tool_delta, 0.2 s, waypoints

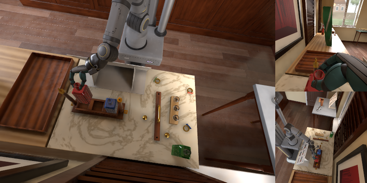R -229 542 247, -25 75 -61, -93 0 37, 19, tips 12 21 105, 17 51 106, 3 54 105. Base. Camera 802, 7 92 39, 100 -8 0

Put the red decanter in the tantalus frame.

R489512542500501500485t503521493i500486494m501494498
